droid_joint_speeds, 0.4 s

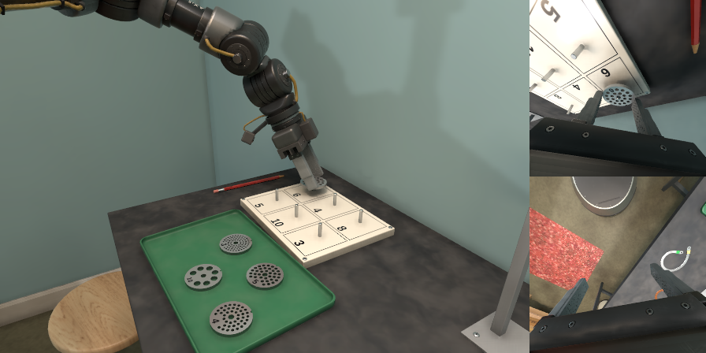R joints 124 -2 -114 95 -62 31 -172, 487 3 219, 0 0 -100, 0 100 0, 110. L joints -37 101 3 78 -29 15 94, 458 729 46, 45 0 -89, 0 100 0, 53. Torso joints 687. Camera 569 62 356, -28 86 -42, 95 30 -3

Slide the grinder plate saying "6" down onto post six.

[0.00, 0.00, 0.00, 0.00, 0.00, 0.00, 0.00, 0.00, -0.23, 0.02, 0.09, -0.02, 0.14, 0.00, 0.05, 0.61, 0.000]
